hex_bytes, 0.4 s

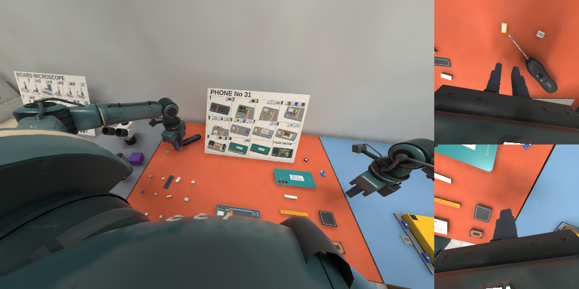R 447 464 213, 0 100 1, 91 -1 42, 0. L -181 510 464, 0 100 -1, 36 1 93, 20. Base. Head 28 47. Camera 559, 0 73 68, 100 0 0

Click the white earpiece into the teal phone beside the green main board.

800800800800800800FFFACE9F08C780780D8CAD16800800800800800
